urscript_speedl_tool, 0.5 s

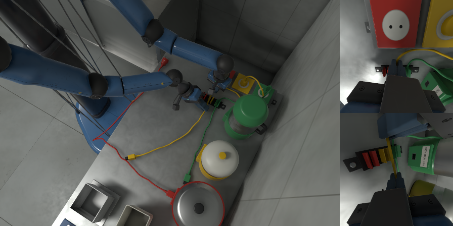R 122 1135 422, 63 70 -34, 61 -71 -34, 5. L 177 1131 515, -3 100 -2, 75 1 -66, 5. Base. Camera 1174, -3 94 33, 100 4 0

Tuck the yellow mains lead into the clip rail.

speedl(in_tool([0.001, 0.001, 0.007, 0.01, -0.02, 0.02]), a=5) # right
rq_move(239) # right
speedl(in_tool([0.005, 0.006, 0.002, -0.02, 0.01, -0.09]), a=5) # left
rq_move(237) # left
set_base([0.000, 0.000, 0.000])
